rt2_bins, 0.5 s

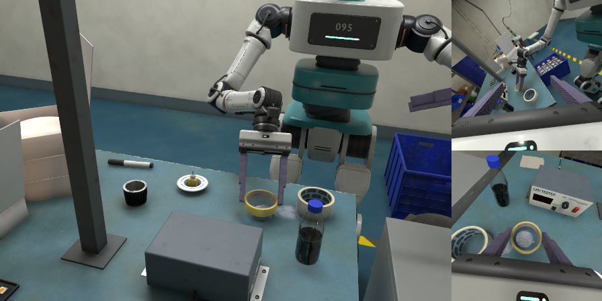R 629 -133 51, 67 12 -74, 18 -98 0, 82. L 489 179 290, -2 -93 -37, -90 18 -39, 128. Camera 1414 -22 586, -86 -22 -46, -27 96 4

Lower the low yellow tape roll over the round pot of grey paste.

0 129 128 107 128 128 128 50 128 128 128 128 128 128 0
